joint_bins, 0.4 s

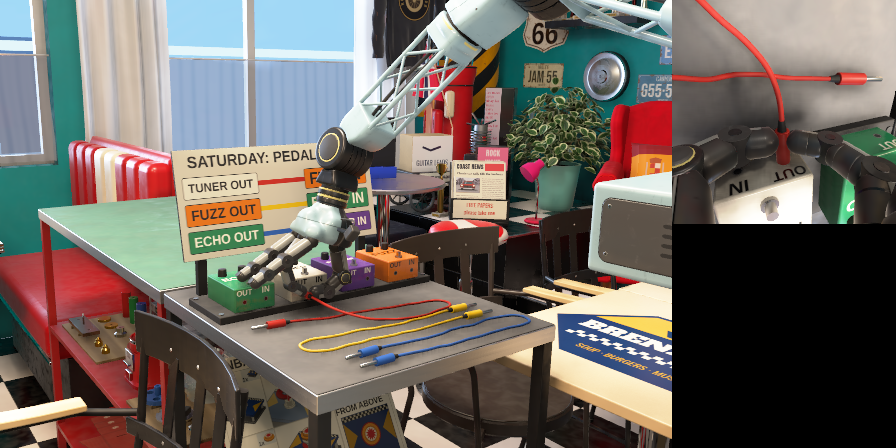R joints 20 69 29 76 -14 41 -78, 858 50 33, 1 31 -95, 15 94 31, 6, tips 0 -17 157, 30 124 158, 0 12 159, -30 123 159. Torso joints 672. Camera -167 787 436, 77 -61 -21, -62 -79 1

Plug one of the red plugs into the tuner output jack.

128 128 128 129 128 127 128 17 128 126 128 128 128 128 128 130 128 128 125 130 128
